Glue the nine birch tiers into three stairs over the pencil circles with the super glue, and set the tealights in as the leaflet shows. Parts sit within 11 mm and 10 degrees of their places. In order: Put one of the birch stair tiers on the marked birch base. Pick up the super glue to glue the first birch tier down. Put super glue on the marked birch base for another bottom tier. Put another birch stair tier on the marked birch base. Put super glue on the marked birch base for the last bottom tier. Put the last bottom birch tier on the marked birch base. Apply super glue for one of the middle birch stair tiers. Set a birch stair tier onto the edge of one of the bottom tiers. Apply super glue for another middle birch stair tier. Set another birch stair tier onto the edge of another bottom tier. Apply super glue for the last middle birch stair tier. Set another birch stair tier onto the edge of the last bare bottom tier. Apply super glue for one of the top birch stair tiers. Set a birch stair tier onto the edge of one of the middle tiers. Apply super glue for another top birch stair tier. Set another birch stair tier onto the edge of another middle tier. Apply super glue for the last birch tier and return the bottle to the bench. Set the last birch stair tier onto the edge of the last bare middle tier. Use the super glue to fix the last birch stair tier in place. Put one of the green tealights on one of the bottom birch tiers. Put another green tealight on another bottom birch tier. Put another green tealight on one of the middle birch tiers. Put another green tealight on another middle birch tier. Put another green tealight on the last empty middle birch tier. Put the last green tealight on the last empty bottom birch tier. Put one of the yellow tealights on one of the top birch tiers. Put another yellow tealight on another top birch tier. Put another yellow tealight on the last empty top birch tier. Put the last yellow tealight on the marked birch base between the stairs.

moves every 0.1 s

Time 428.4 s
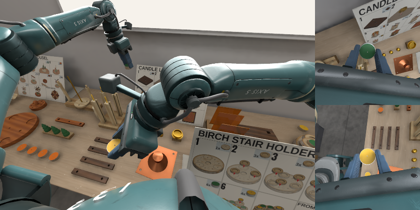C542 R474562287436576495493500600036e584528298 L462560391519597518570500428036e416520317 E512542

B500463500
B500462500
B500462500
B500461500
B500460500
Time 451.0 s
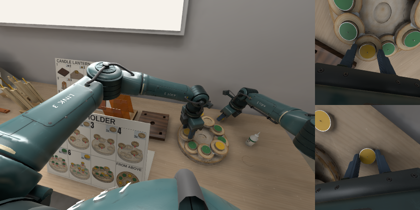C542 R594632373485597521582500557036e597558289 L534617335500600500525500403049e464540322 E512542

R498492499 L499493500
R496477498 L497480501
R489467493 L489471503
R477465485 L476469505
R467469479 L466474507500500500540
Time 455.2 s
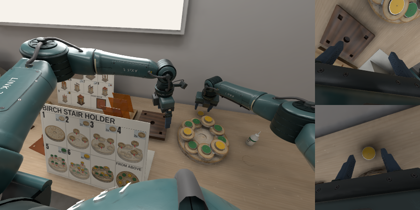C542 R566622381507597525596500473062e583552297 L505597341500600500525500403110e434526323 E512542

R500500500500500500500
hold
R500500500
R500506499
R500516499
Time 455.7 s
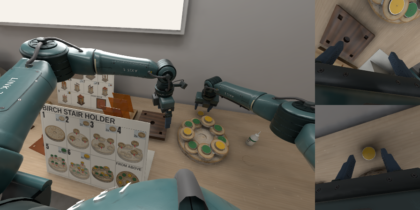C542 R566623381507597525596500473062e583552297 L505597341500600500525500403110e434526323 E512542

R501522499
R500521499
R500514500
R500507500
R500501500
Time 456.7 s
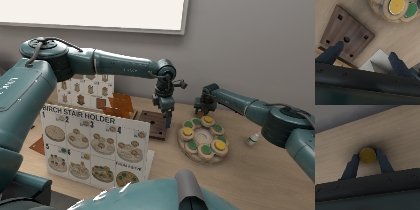C542 R566631381507597525596500473044e580557297 L505597341500600500525500403110e434526323 E512542

hold
hold
hold
hold
R500483500
R500465500
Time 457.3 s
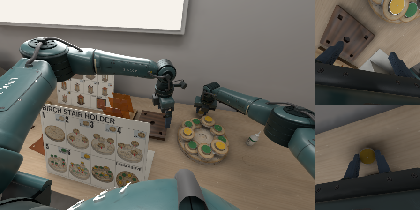C542 R566627381507596525596500473036e581555297 L505597341500600500525500403110e434526323 E512542

R500451497500499500500
R497449490499498500500
R494456475499495500500e534468488
R490468460499491500500e541474480
R488484449499489501500
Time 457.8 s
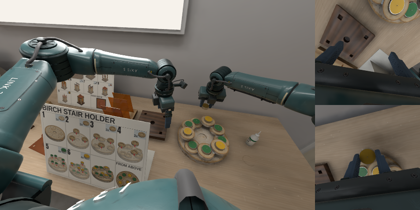C542 R563605369505596526598500483036e597541292 L505596341500600500525500403110e434526323 E512542

R486494445499488501500
R486501443499487500500
R486505444499487500500
R487516448499488500500
R489528456499490501500
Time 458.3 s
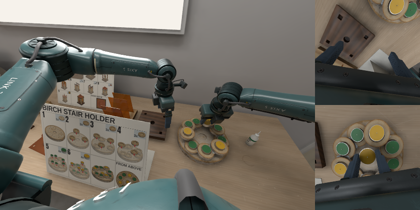C542 R557609341499596526600499504036e613539280 L505596341501600500525500403110e434526323 E512542

R493533473e506511493
R497530489500498500500e500511499
R498518497500499500500
R499507499
hold
hold
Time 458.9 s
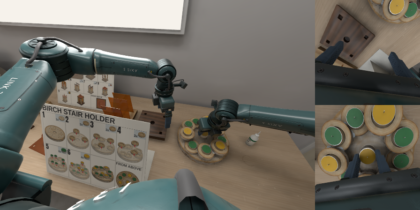C542 R555619336498597526600500508036e614544279 L505596341500600500525500403110e434526323 E512542

R500509501
R501516501
R501516500
R500510500
hold
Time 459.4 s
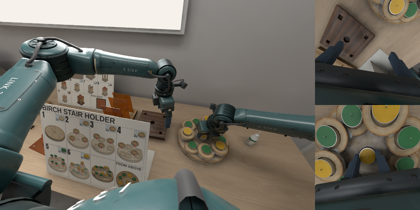C542 R556624336498597526600500508036e613547279 L505596341500600500525500403110e434526323 E512542

R500502500
hold
hold
R500500500500500500514
R500500500500500500513
hold
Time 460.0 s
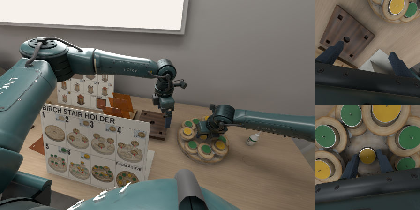C542 R556625336498597526600500508048e613547279 L505596341500600500525500403110e434526323 E512542

hold
R500497501 L498500500
R499483503 L487500503
R497468508500499500500 L475500506
R492459518 L464500508
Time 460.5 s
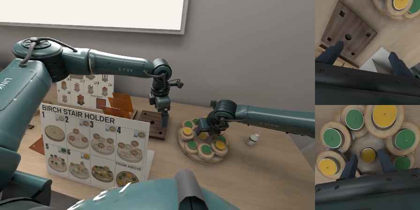C542 R555618338498597526600500508049e613544279 L500596342500600500525500403110e429526322 E512542

R489458528500498500540e487478515 L461500509
R487459535500497500540 L467500508
R486461537500497500540 L477500505
R486461537500497500540 L489499503
R486462537500497499540
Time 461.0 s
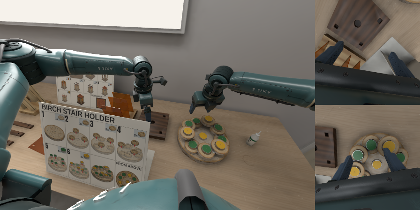C542 R548596355496597526599500513079e603534288 L485596345501600500525500403110e417526318 E512542

R486463536
R487466533500498500500
R491474525
R494485516501499500500
R498493508501499500500
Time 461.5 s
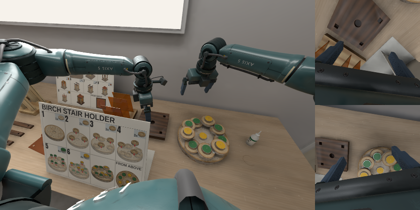C542 R542581369496597525599500516110e590529295 L485596346500600500525500403110e417526318 E512542

hold
hold
hold
hold
hold
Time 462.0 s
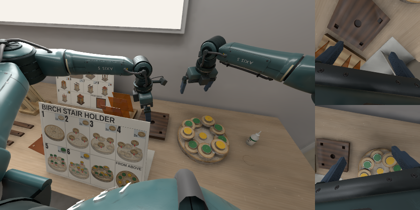C542 R542580370496597526599500517110e590529296 L485596346500600500525500403110e417526318 E512542

hold
hold
hold
hold
hold
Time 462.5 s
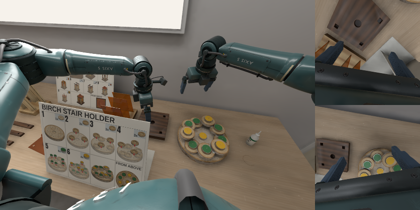C542 R542580370496597526599500517110e590529296 L485596346500600500525500403110e417526318 E512542

done
